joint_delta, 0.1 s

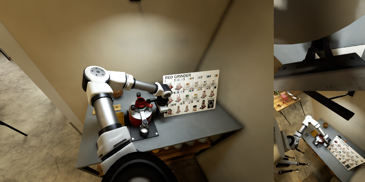R joints -37 106 110 116 84 66 -3, 657 -124 27, 0 1 -100, 96 29 0, 26. Torso joints 632. Base. Head 4 44. Camera 252 5 628, 72 5 -69, 6 -100 0

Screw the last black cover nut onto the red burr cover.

R483533453504445530506490 B500500500
